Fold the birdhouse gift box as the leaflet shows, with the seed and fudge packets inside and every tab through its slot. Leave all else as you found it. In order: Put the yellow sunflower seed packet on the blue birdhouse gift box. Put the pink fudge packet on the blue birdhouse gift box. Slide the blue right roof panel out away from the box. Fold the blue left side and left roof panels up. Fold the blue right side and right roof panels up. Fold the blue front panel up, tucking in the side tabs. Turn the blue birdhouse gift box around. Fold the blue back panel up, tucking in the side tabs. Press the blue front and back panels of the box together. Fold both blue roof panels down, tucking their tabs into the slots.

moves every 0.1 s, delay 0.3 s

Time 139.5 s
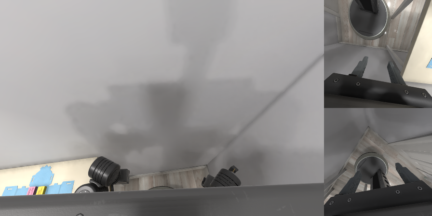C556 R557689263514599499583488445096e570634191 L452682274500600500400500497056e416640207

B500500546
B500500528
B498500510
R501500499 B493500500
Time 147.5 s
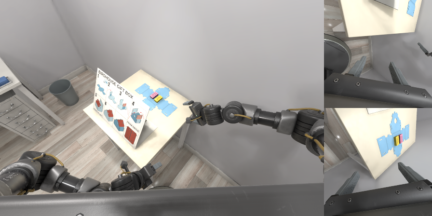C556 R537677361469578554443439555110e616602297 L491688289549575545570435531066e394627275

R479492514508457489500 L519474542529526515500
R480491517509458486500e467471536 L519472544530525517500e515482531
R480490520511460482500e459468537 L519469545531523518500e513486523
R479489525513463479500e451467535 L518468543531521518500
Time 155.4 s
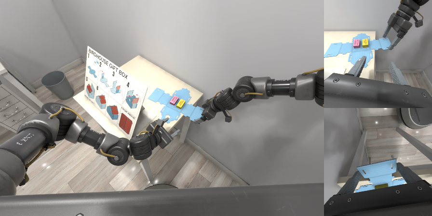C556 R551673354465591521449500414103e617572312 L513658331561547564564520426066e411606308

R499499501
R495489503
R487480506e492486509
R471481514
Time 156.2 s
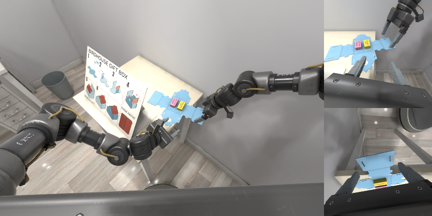C556 R545667356464591519455500411110e611567317 L512658331561547564564520426066e411606309

R438499529 L500500501500499500500
R438499529 L499501508501492500500
R439500529 L499503518502484500500
R441500528 L499505525502477500500
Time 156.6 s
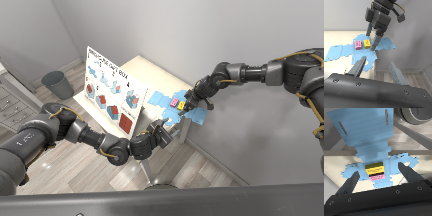C556 R526667366464591518455500411110e595570324 L513658330561547564564520426066e412606308

R445499527 L499506529502473500500
R454499523 L498506531502471499500
R465499518 L498506531502471499500
R479500511 L498506531502471500500
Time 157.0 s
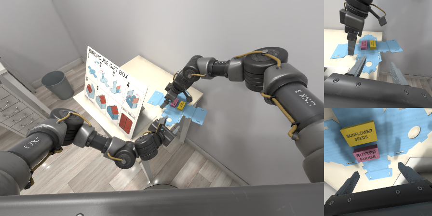C556 R500667379464591518455500411110e562573329 L512659338545545577578521441066e423615304

L499506530502471500500
L499505527502474500500e556501489
L500504523502478500500e547496493
L499501514502486500500e528495497
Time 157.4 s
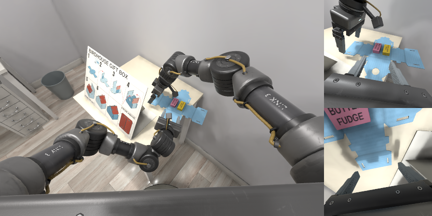C556 R488667385464591518455500411110e548575328 L512662348518543588593521470066e438620299

hold
hold
hold
hold
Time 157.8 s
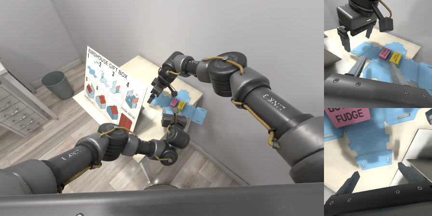C556 R488667385464591518455500411110e547575327 L511663357492541591598521500066e456619295

hold
hold
R501500500
hold
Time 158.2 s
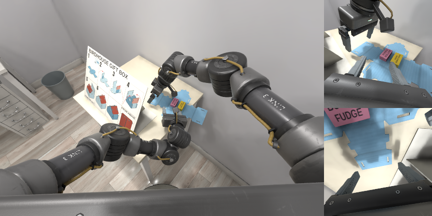C556 R488667385464591519455500411110e547575327 L511663357491541591598521500066e456619296

hold
hold
R500506502500501500500 L502507504500501500500e496502499
R500513503 L503514508e494504498
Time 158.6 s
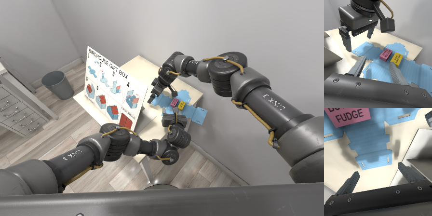C556 R488667385464591519455500411110e547575328 L511663357491541591598521500066e456619296

R500516503500501500500 L503517509500502499500
R501513503500501500500 L503514506
R500510501 L502511503
R500507500 L500508500
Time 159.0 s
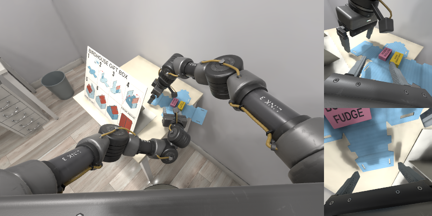C556 R488670386464591519454500411110e544578326 L512667360492540591598521499066e455620295

L500505499
hold
R500502500
R500502500500500500497
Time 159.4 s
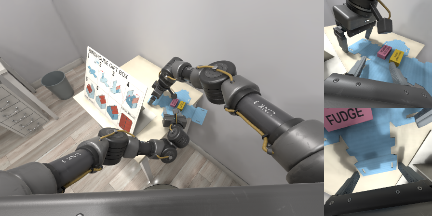C556 R488673387464591519453500412110e542581325 L513670361494540591598520498066e455622293

hold
hold
R500502500500500500497
hold
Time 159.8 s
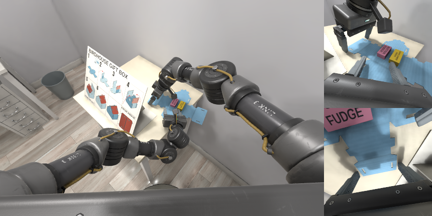C556 R488673387464591519453500412107e542581325 L513670361494540592598519498066e455622293

R500502501500500500497
hold
hold
R500502501500500499496
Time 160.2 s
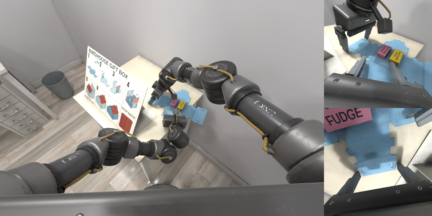C556 R488673387464591519453500412103e542581325 L513670361494540592598519498066e455622293

R500500501500500499509
R500498501500500500500
R501494500 L499503500499500502500
R501489500501500502500
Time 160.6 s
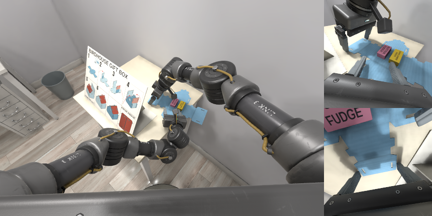C556 R488673387464591519453500412103e542581325 L513670361494540592598519498066e455622293

R502484500502500503500
R504481499502500504500
R506477498502500505500
R508476496502500505500
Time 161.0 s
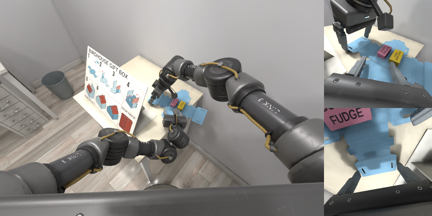C556 R489670387462590520453500412103e548578327 L513670361494540592598519498066e455622293

R511475495502500506497
R514477493502500506500
R517479493502500506500 L498503500
R518481491503500505497
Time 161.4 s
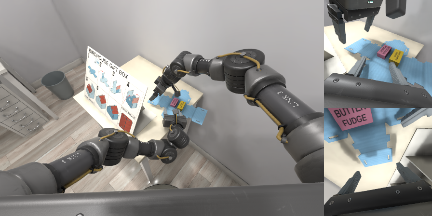C556 R491661385457587523453500412102e562572330 L513670361494540592598519498066e455622293

R517485491502500505500
hold
hold
hold
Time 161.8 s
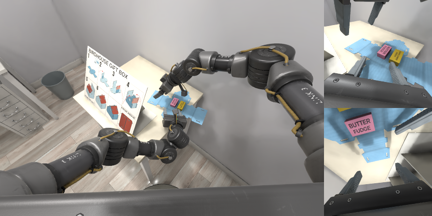C556 R497654382452583527453501412096e574570330 L513670361494540592598519498066e455622293

L499500501500500500500 B500500500
hold
R501500500
hold
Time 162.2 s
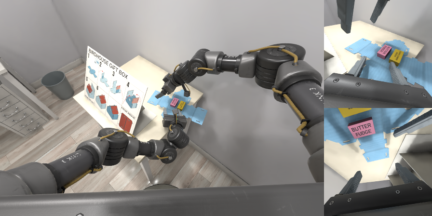C556 R499652381450582527453500412096e580569329 L513670361494540592598519498066e455622293

hold
R499501501500500499514 L500501499
R494511503499500497500 L500503500
R489521506497500493500 L500504500
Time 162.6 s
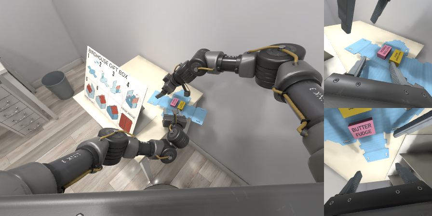C556 R499652381450582527453500412096e579569329 L513670361494540592598519498066e454622293

R484532507495500490500
R482535509494500489500
R485534507495500491500
R490527506498500494500 L499504500
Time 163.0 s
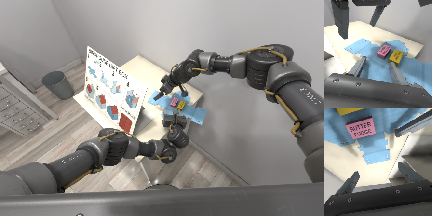C556 R496657383455586524453500412110e573570330 L513670361494539592598519498066e454622293

R497521502499500497500
R499516501
R501513501
R500509501
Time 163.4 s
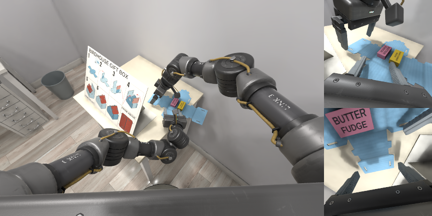C556 R492669385464591519453500412110e553576328 L513670361495539592598518498065e455622293

R500505501
hold
hold
R500502500
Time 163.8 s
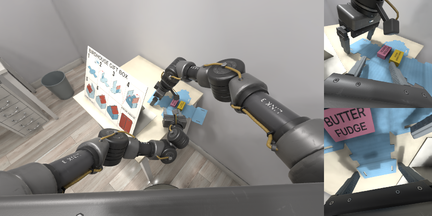C556 R491673385464591519453500412110e548580327 L513670361494539592598518498065e455622293

R500501500500500500497
hold
hold
R500501500500500500497
hold
